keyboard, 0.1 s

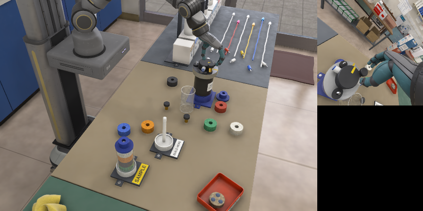R 208 611 963, -2 100 1, 87 2 -50, 44, tips 12 11 104, 18 68 106, 4 68 105. Base. Camera 830, 1 66 75, 100 -1 0

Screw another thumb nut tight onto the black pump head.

> q12
